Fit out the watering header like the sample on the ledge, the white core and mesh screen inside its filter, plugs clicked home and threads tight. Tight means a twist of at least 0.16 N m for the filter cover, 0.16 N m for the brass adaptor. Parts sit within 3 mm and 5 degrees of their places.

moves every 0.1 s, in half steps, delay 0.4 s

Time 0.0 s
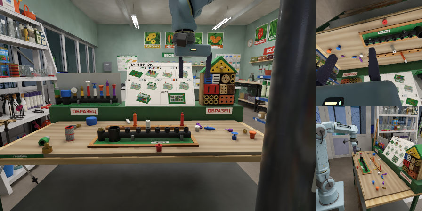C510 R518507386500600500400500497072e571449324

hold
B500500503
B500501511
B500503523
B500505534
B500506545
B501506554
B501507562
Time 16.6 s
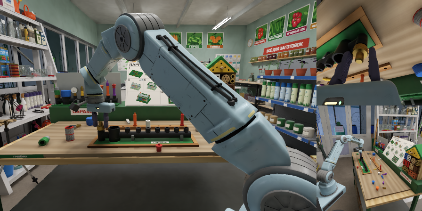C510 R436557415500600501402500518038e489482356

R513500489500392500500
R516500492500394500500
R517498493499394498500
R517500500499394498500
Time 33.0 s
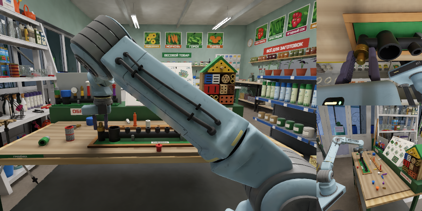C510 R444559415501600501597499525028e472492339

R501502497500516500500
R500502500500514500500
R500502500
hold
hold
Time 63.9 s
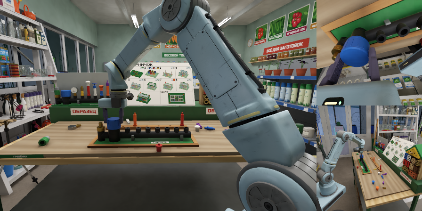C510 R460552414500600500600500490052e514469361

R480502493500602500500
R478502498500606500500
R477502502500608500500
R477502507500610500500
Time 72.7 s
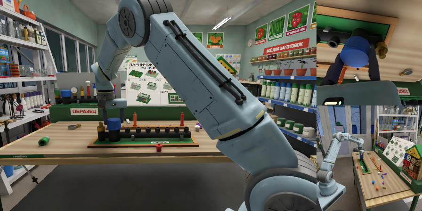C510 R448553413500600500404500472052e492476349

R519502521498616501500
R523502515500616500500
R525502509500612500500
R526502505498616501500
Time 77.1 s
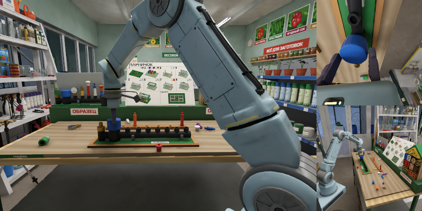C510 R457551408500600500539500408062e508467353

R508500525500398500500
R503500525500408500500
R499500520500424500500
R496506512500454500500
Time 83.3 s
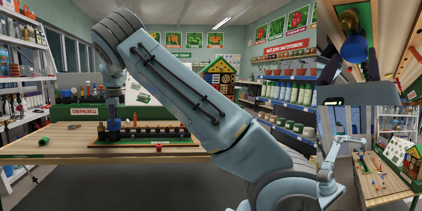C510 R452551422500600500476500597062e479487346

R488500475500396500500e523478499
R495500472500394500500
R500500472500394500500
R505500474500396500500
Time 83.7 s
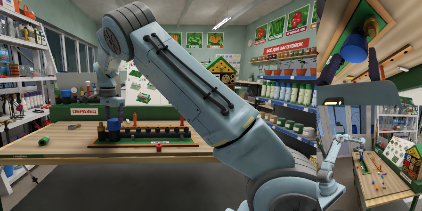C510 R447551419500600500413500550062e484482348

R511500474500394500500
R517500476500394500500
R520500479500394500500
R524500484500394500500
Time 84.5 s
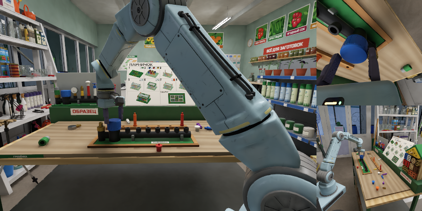C510 R451551408500600500454500411062e499471349

R524500512500400500500
R518500512500412500500
R513502512500434500500
R505510507500464500500
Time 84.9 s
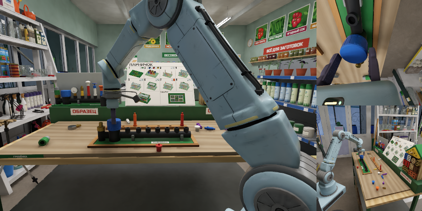C510 R456551408500600500524500403062e507468352

R498520505500488500500
R495516504
R497506503500502500480
hold
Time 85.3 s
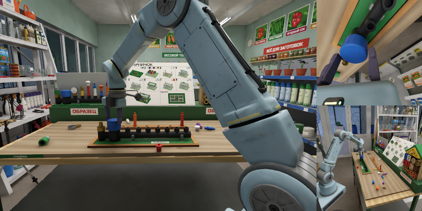C510 R460551410500600500580500440062e512467356

R498498501
hold
hold
hold
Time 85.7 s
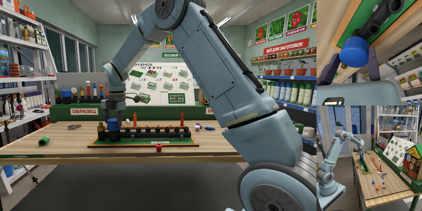C510 R460554411500600500581500442059e511468357

hold
hold
hold
hold
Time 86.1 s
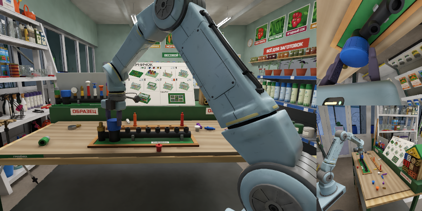C510 R459554411500600500581500442052e511468357

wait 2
R496500495500526500500
R490500491500558500500
R483500489500582500500
R479502491500596500500
R476502494500604500500
R476500499500608500500
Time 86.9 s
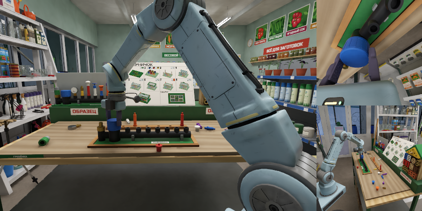C510 R459554411500600500580500439052e510468357

R476500505500610500500
R476500509500614500500e457520483
R478500515500614500500
R481500518500612500500
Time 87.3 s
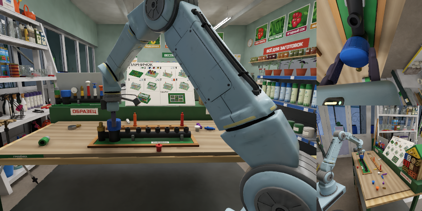C510 R455554409500600500516500401052e505469353

R488500518500592500500
R492500514500566500500
R496500512500550500500
R498500511500546500500
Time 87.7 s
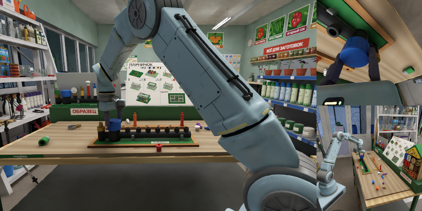C510 R450554410500600500436500423052e496473349

R498500511500546500500
R498500511500546500500
R500500511500544500500
R500500511500544500500
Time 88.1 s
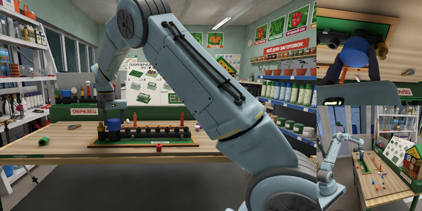C510 R448554413500600500407500465052e491476349

R503500512500546500500
R503500512500546500500
R499500498500494500500
hold
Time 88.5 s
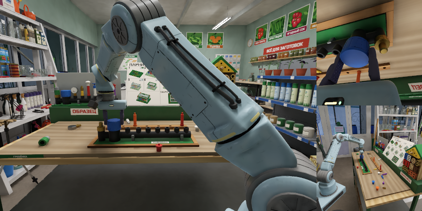C510 R448554415500600500400500503052e488479348

hold
hold
hold
R501502502500506500500
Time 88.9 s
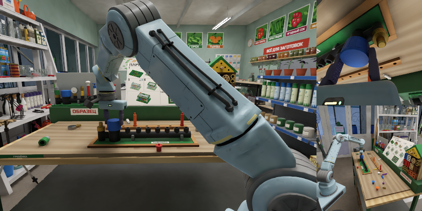C510 R448554417500600500402500521052e487480348

R501502504500516500500
R501502502500514500500
hold
R500502500
hold
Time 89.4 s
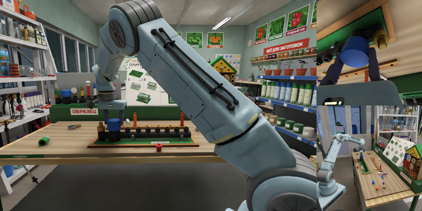C510 R448554416500600500402500518052e487480348

R500502500500502500510
R498502501500500500507
R497500499500498500500
R497498499500498500500
R496494500500498500500
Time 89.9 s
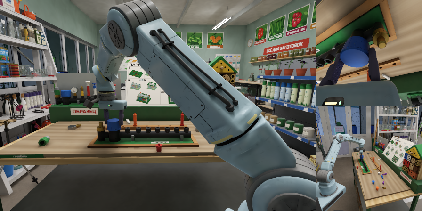C510 R448554417500600500403500524052e487480348

R496476501
R498456501500496500500
R497460499501474502500
R491478499501452504500
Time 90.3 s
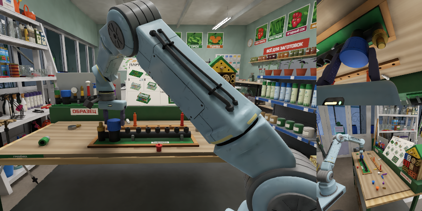C510 R447554417500600500403500523059e486480348

R485488500502440506500
R482492498502438506477
R478496498502438506500
R471500498502436506500
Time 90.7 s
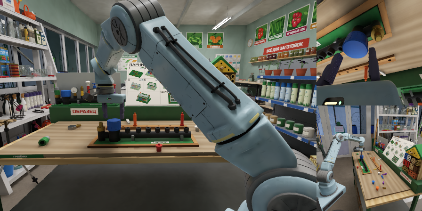C510 R446547417499600500401499514059e489478348

R469502497504436505500
R468502495504438505500
R466504496504438505500
R464506497506436504500
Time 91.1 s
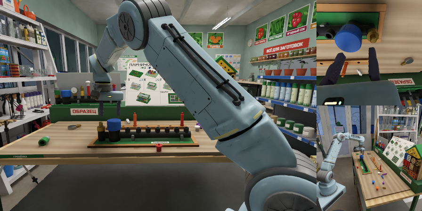C510 R443545416495600500405496469047e492477351

R464506495507438506500
R463506493507438506500
R464510495507438506500
R462510496507438506500e487518511
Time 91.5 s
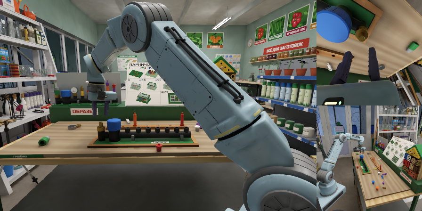C510 R435546415492600500431494428036e492479355

R462508496509440505500
R459510494510438505500
R460512496510438505500
R460512496509438505500
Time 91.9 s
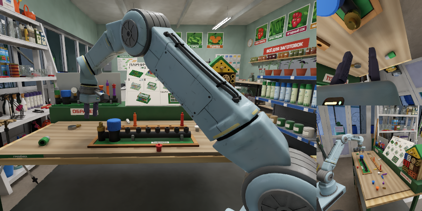C510 R427548414488599499473496404036e491481358

R459512494511438506500
R460514496511440506500
R460512496511440506500
R460514496513438506500
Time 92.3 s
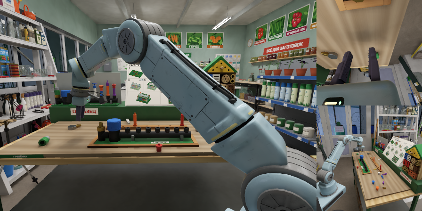C510 R419550413485599500520503402036e488486361

R461512494513438506500
R461516494513440506500
R462516496515440505500
R462514496515440505500
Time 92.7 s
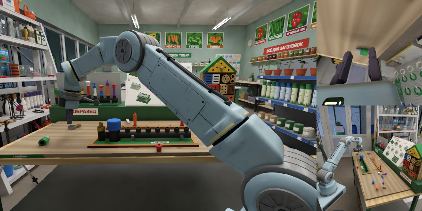C510 R410553412481598499562512423036e485492364

R464516495515440505500
R466518496515440505500
R471516496513446506500
R478516498510456505500
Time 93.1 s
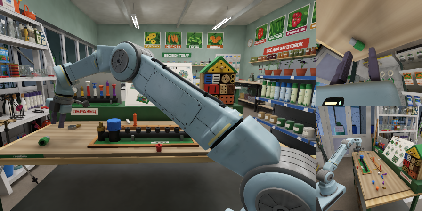C510 R401556410477597499590521461036e482499367

R487516501508470503500
R491514499505484502500
R496510500503494501500
hold
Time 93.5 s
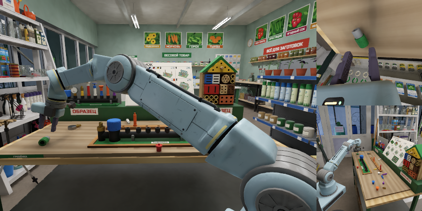C510 R394560409473596499596527506036e478506369

hold
hold
R500512506
R498524511497500499500
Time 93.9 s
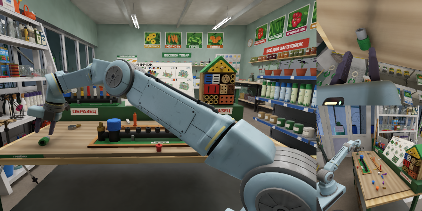C510 R392562409472596499594528522036e477509369

R495534509
R492538501
R493530498
R494520500
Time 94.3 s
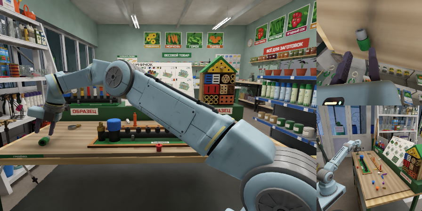C510 R392563410472596499594528522036e477509370

R496508500
R495502498
R495498498
hold
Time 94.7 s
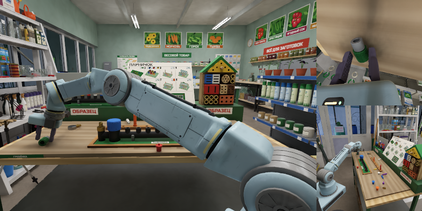C510 R390571411472596498594527522036e475515371

hold
R501500502500500500480
hold
hold
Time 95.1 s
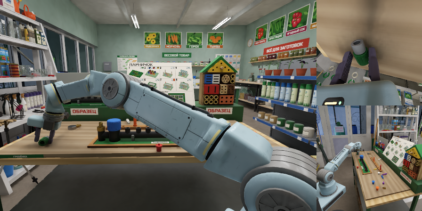C510 R389572410472596498594527522036e474517370

hold
hold
hold
hold
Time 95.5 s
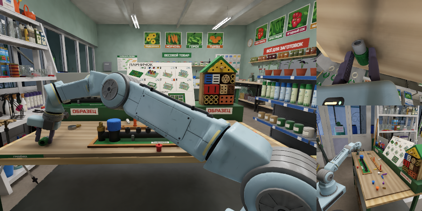C510 R389572410472596498594528522028e474517371

hold
hold
hold
R502502499
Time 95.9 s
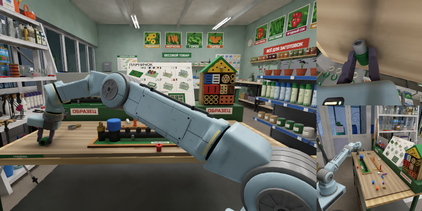C510 R389572410472596498594528522026e474517371

hold
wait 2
R511484500504504494500
R524468501508510486500
R542458503518520476500
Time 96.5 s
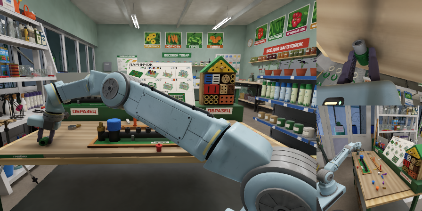C510 R389572410472596498594528521026e474516371

R558464505529530465500
R563466503534534461500
R566466504538536459500
R562468504543534462500
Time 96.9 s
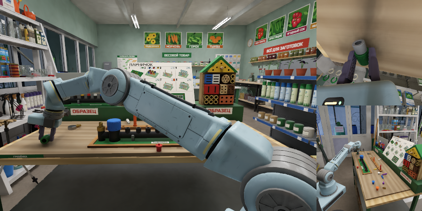C510 R391570411475597500595524520026e474513369

R559468503544534465500
R559470503547534467500
R559468503552532467500
R556468502553528471500
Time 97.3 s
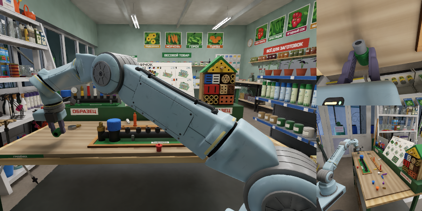C510 R405561412507596528600494497026e472503358

R556470502554526473500
R558470501556522474500
R558470499560520472500
R558470499561516474500
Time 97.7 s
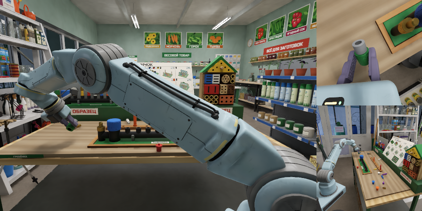C510 R416555413535579550593478470026e468501345

R555474498560512477500
R552480497555510481500
R545490495545506483500
R531506497530502488500
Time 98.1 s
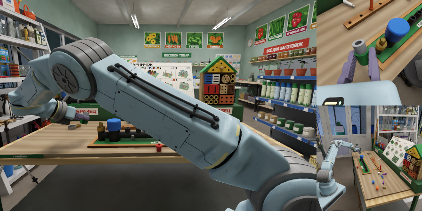C510 R430547413560539570579481442026e464502333

R518516497515500494500
hold
R503504501
hold
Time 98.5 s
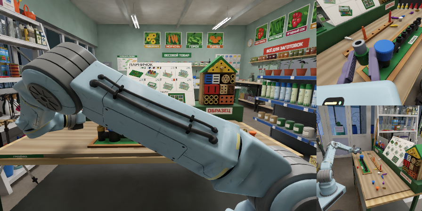C510 R442543413568501573573496432026e460507324

hold
hold
R500504500498500501500
R501508502496500501500
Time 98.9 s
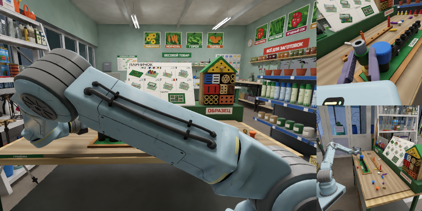C510 R444545413568495573573499432026e459509322

R501510502
R500510500498500501500
R500512500
R500512500
R500516500
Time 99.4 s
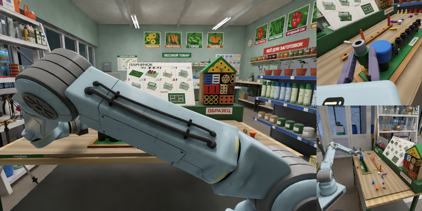C510 R444546413568496573573498432026e459509323

R500514500
R500518500
R500520500
R501520497
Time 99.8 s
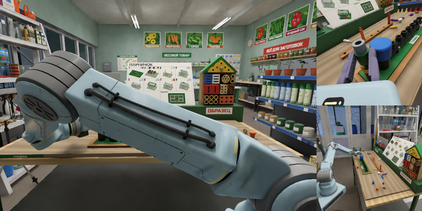C510 R444548413568497573573498432026e458510323

R501520497
R499524498
R499528498
R499530498494502500500
